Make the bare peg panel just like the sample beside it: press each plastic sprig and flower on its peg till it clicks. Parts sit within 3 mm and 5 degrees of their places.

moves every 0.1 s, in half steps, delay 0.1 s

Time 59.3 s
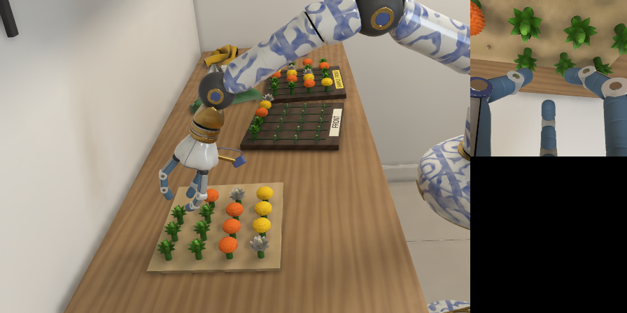C527 R456644479459591498459480411042t500471647i525514647m474515646e558559480

R468514413
R477518434
R485520459
R491516481
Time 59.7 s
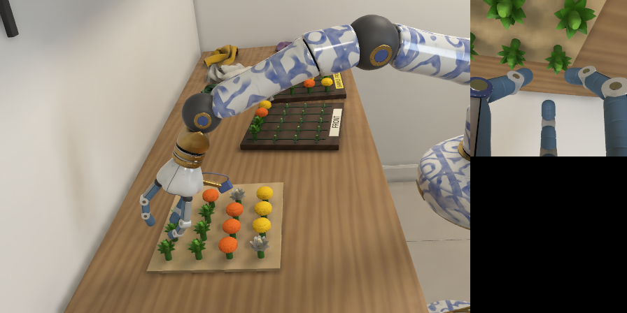C527 R450648462458591498460480411042t500471647i525514647m474515646e555570474

hold
hold
hold
hold
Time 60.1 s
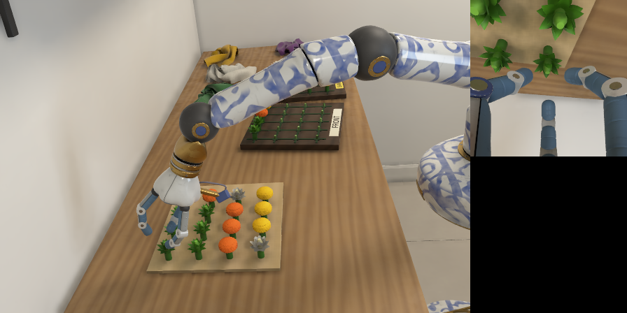C527 R450649461458591498460479411042t500471647i525514647m474515646e554571474

hold
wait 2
R504508502
R506516502
R506524502
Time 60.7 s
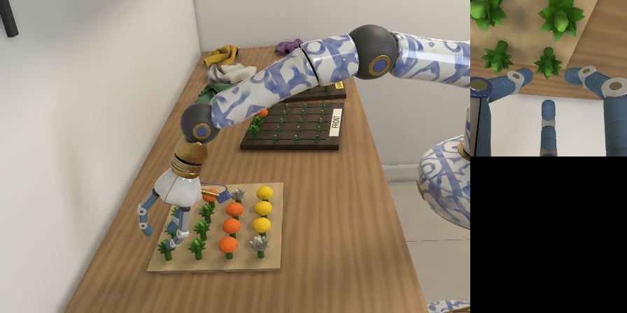C527 R450650462457590498460479411042t500471647i525514647m474515646e554571474

R504528502
R502526500
R502518500
hold
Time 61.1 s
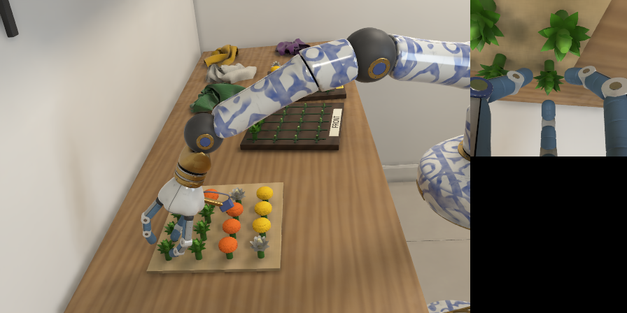C527 R451656462458591498460479411042t500471647i525514647m474515646e554572474

hold
hold
Rt500505500i495497500m504498500
hold
Rt500505500m504498500
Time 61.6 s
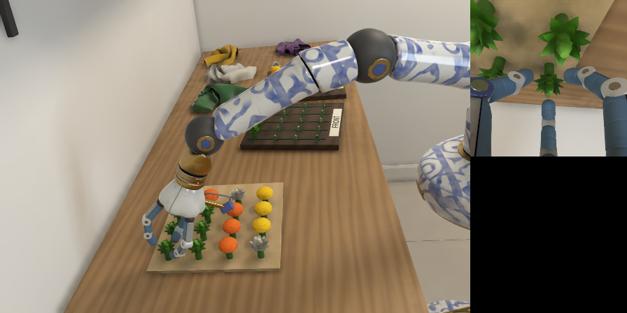C527 R451656462458591498460479411036t500475647i522513647m477513646e554572474

Rt500505500i495497500m504498500
Rt500505500i495497500m504498500
Rt500500499i499500500m504498500
Rt500504498i494496497m505497498
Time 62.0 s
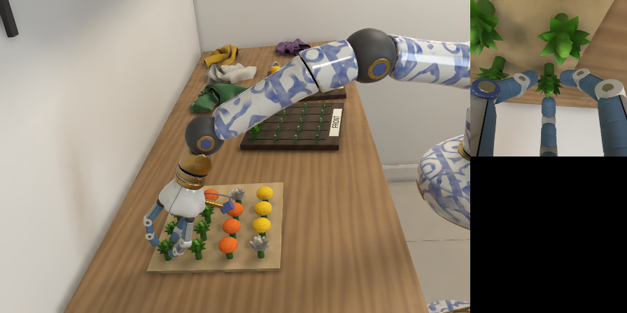C527 R451656462458591498460479411031t500477647i520512648m479512647e554572474

Rt500509496i488493494m511494495
Rt500511496i486491493m513493494
Rt500509497i489493495m510495496
R500494500
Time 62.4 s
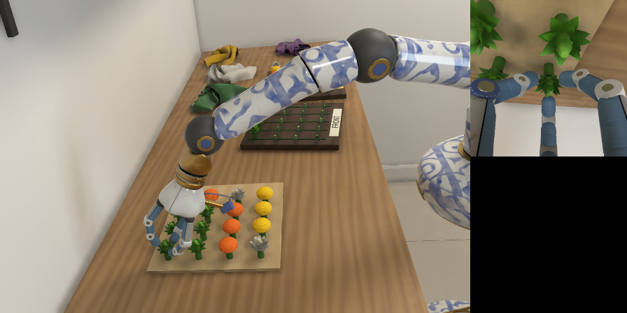C527 R451656462458591498460479411029t500478646i519511647m480512646e554572474

R500484500m510495495
R500472500
R502460502
R509452519
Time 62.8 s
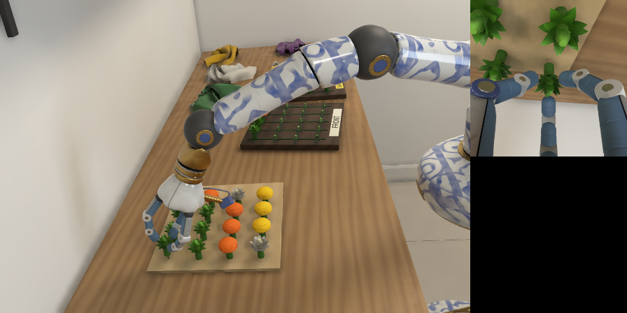C527 R451650462457590498460479411029t500478646i519511647m480512646e555569474

R519446543
R529452570
R537466591i489493494m510494495
R543482601500502500500t500509496i488492494m511494495
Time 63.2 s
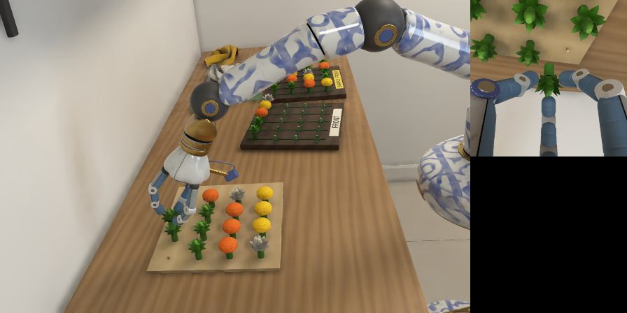C527 R458641478457590498460479411029t500478647i519511647m480511646e560556481

R545490604t500511495i487491493m512493494e527444546
R544492606t500512495i485490492m514492493
R544492606
R544494606500502498500
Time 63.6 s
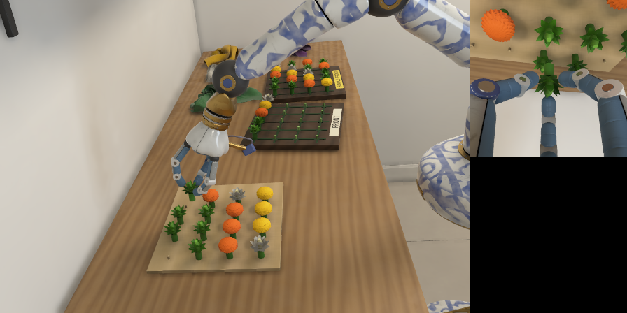C527 R466639497457590498460478411028t500479646i519511647m480511646e565545492

R542494605
R543494603502502500500
R544494606
R544496606500502500500
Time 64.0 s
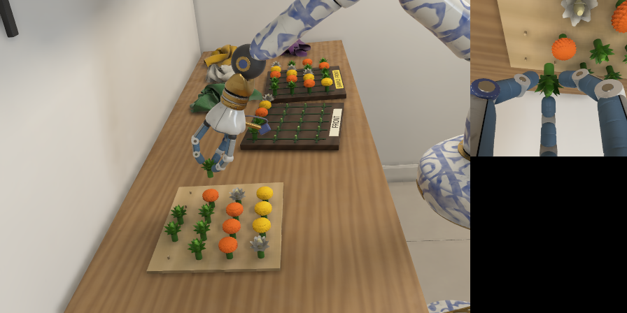C527 R476638519456590499459479411028t500479646i519511647m480511646e571539505

R542496605
R542496605500502498500
R545496604500502498500e523494548
R545496604500504500500
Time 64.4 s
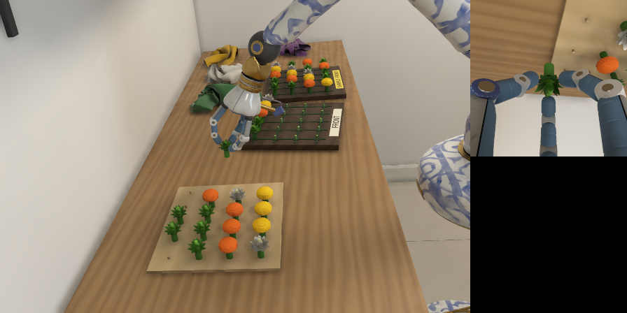C527 R485637542456590500457479412028t500479646i519511647m480511646e576536517

R544498606
R544498606
R544500606500502500500
R545498604
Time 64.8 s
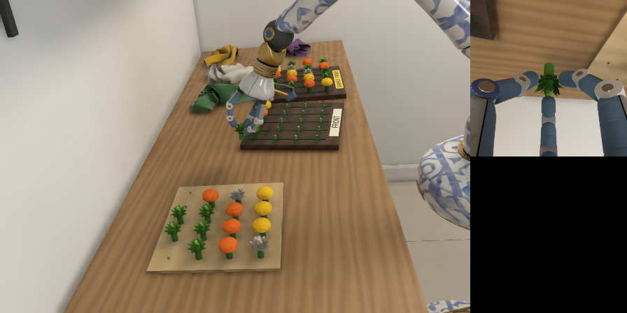C527 R494637564456590500456479413028t500479646i519511647m480511646e581536528

R544498606500502500500
R544500606500502500500
R544502606
R544500606502502500500e513520547
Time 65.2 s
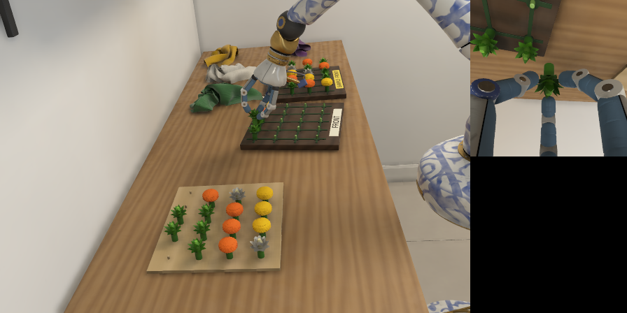C527 R505637589456590501455478413028t500479646i519511647m480511646e585540540

R545502604502504500500e511524545
R543502603e512530549
R544502606e514536553
R544502606e514540555
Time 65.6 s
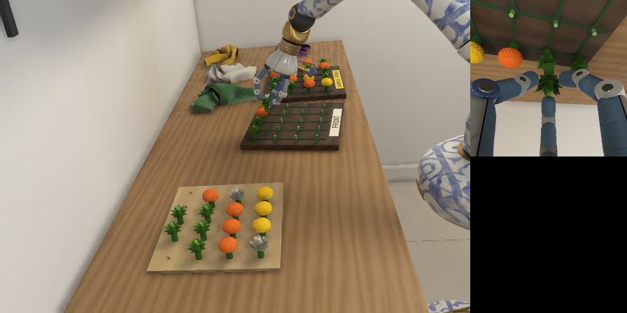C527 R513637608456590501454479414028t500479646i519511647m480511646e588546550

R545502604500502502500e514546555
R545504604
R544506606
R541514597502502500500
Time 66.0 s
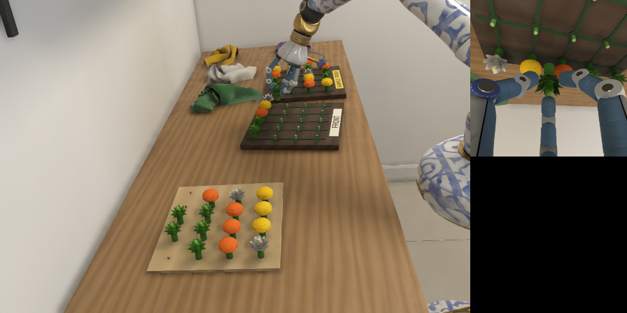C527 R524638633456590501453478414028t500479646i519511647m480511646e591558563

R536526585
R524534560
R514534533
R505524512
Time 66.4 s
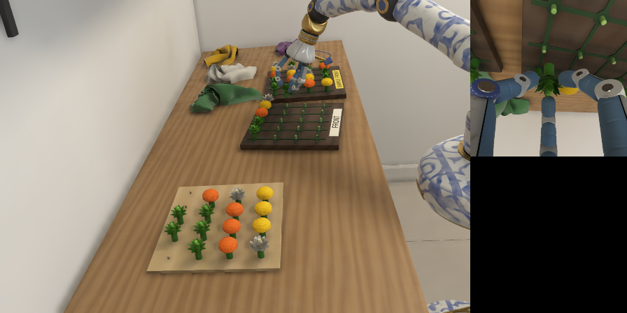C527 R528645643456590502453478415028t500479646i519511647m480511646e592572571

R502510504
hold
Ri486489492m514493494
hold
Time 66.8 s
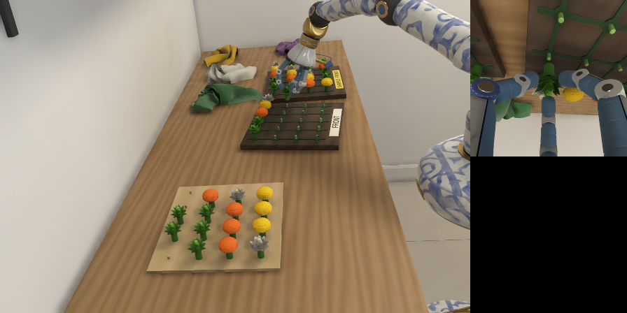C527 R529646644456590502453479415028t500479646i519511647m480511646e593573571

hold
hold
R500500498
hold
hold
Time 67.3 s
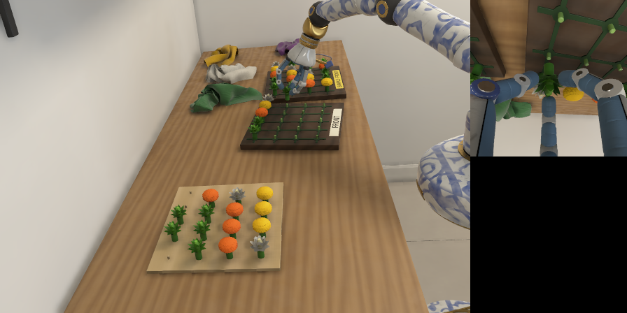C527 R529646644456590502453479415028t500478646i519510647m481512646e593573571

hold
R498508500
R496514502498500498500
R496516502
R498514502
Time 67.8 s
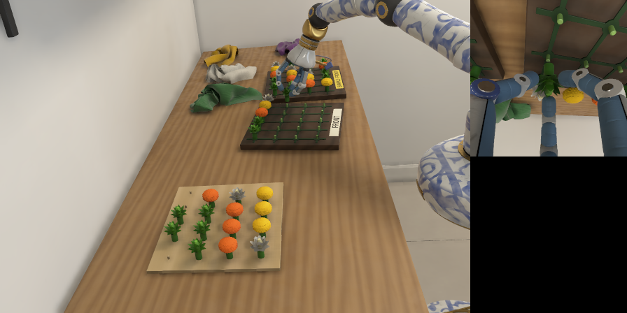C527 R528648644456590502452478415028t500478646i519510647m481512646e592576572

R500514500
R500512500
R500508500i485490492m513492494
hold
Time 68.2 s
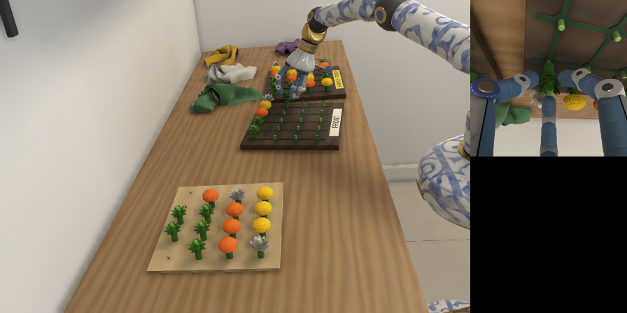C527 R528651644456590502452478415028t500478646i519510647m481512646e592577572

hold
R500518500t500514494i482489490m516490492
R500534500t500518491i477486486m521487488
R500530500t500519491i477485485m522487487
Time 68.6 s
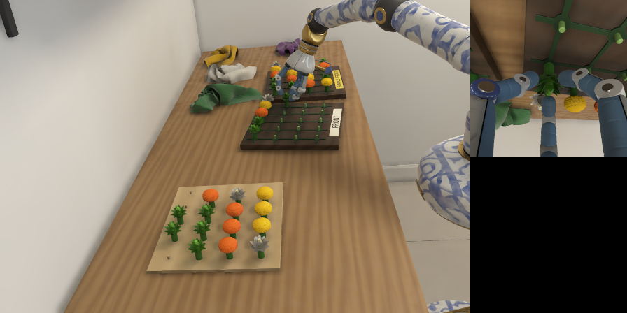C527 R528652644456590502452479415028t500479646i518511646m480511646e592578572

Ri477486486m523487487
R500510498
R500492498
R500490498
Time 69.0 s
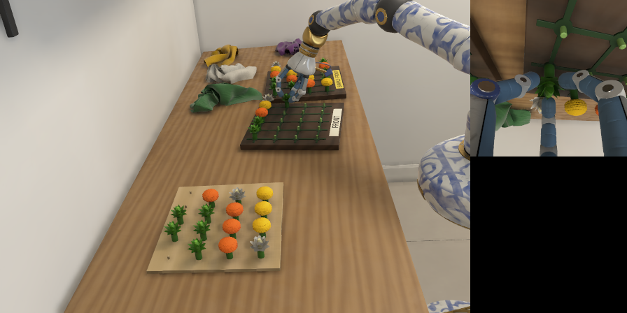C527 R528652644456590502452478415027t500479646i517512646m480511646e592577572

hold
hold
Rt500510496i488493494m512494495
Rt500501500i499500500m500500501
Rt500499500i501501500m499501500
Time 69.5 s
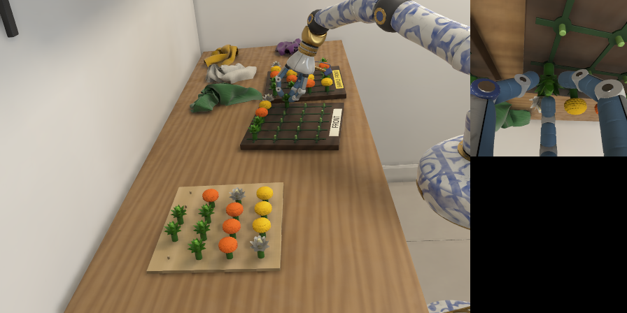C527 R528652644457590502452479415028t500479646i518511646m480511646e592577572

Rt500499499m499501499
Rt500498499i501501499m498501499
Rt500498500i502501500m497502500
Rt500495500i505503500m496502500
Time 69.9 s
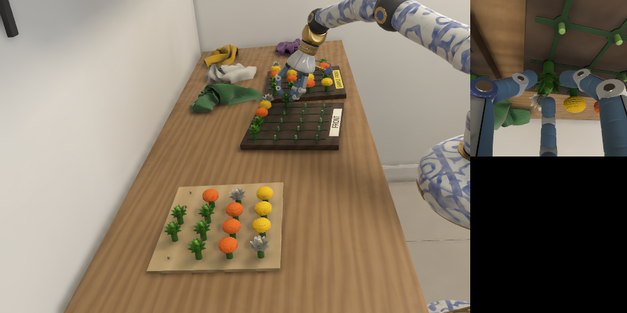C527 R528651644456590502452479415032t500476646i520512646m478512646e592577572

R500500500m497502501
Rt500496500i504502500
hold
R500492498
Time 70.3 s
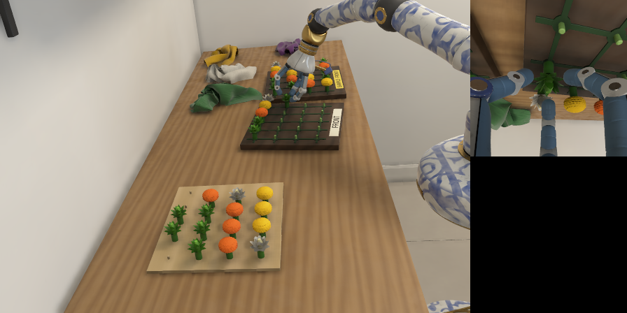C527 R528651644456590502452478415041t500471646i524515646m475514646e592577572

R498476494
R492464475
R482464445
R474470416500500498500
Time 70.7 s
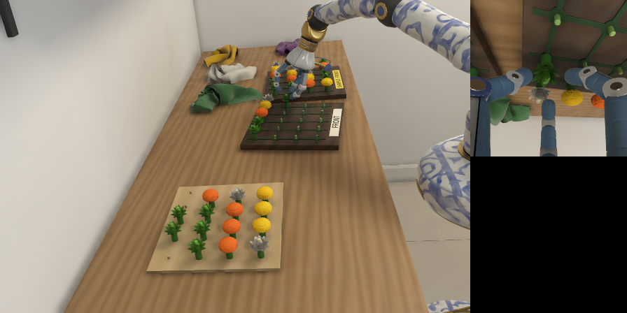C527 R527646640456590502452479415042t500471646i525515646m475514647e592567568

R469480397500498496500
R468488391498498494500
R468492389499496492500e477438434
R468494389499496492500
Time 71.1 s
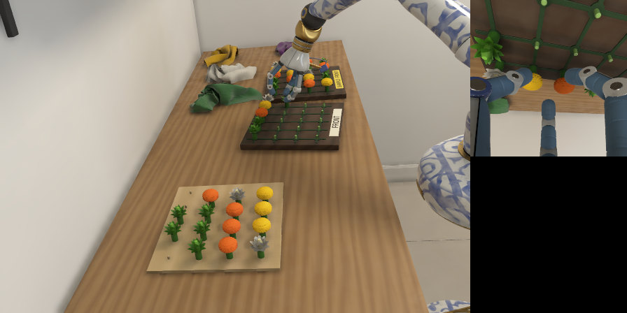C527 R521643619459591502452480414042t500471646i525515646m475514647e589550555

R466496389499498492500
R466496389499498492500
R466496389499496490500
R466496389499496490500
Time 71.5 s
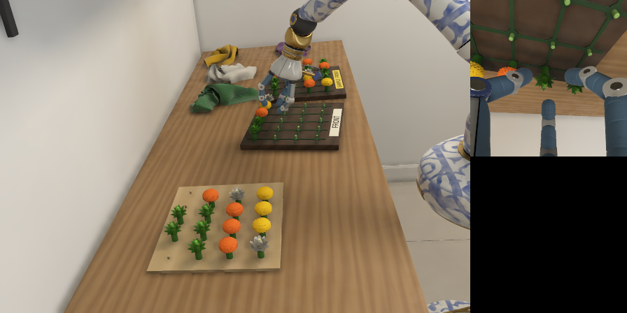C527 R514642596464593501453483414042t500471646i525515646m475514647e584542542

R468498389499496490500
R468500389499496492500
R468500389499496492500
R466502389499496490500e475492436
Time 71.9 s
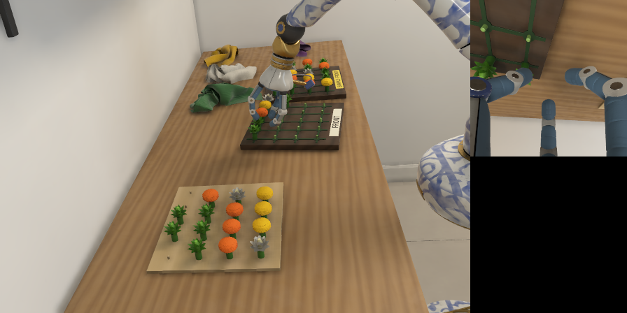C527 R507642572469595500454485412042t500471646i525515646m475514647e580537530

R466504389499498490500e473496434
R466504389501498492500
R468502391501498492500
R468504389499496492500
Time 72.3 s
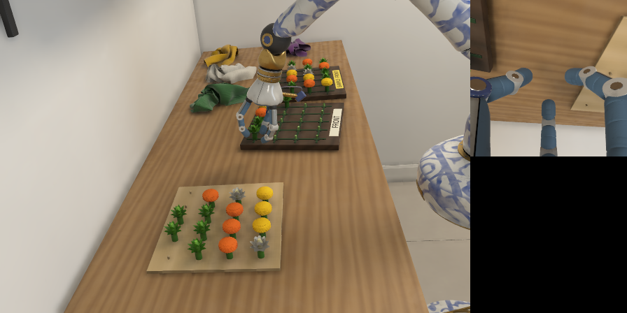C527 R500642549475597499455488412042t500471646i525515646m475514647e575537516

R466506389499496492500
R466506389500498494500
R468508389500498496500
R470510395498498496500
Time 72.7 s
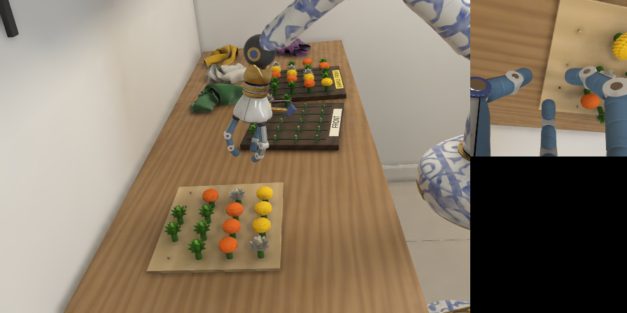C527 R493644525481598499456490411042t500471646i525515646m475514647e571539505

R473514408
R479518428
R487520453
R494518477
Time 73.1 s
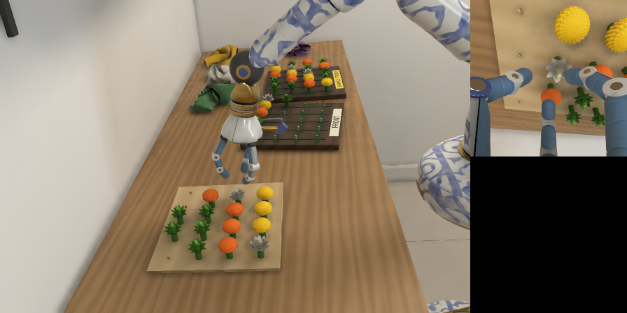C527 R488647508482598498456491410042t500471646i525515646m475514647e567543498

R496508494500500500500
R500502498
hold
hold
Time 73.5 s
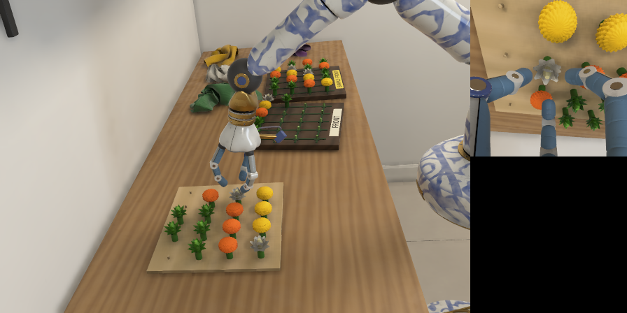C527 R487649506482598498456491411042t500471646i525515646m475514647e566543497

R500508502
R498518504
R498528504e488514495
R498530502
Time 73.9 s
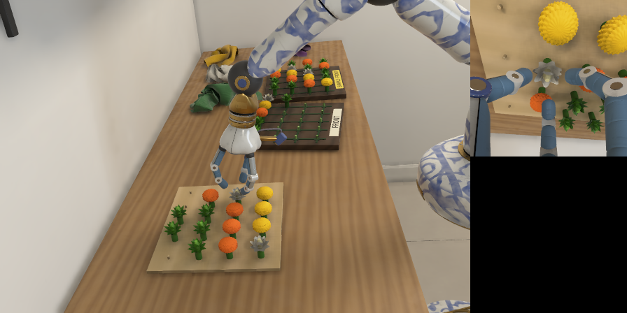C527 R487651506482598498456491410042t500471646i525515646m475514647e565545497

R500524500
R500516500
hold
hold
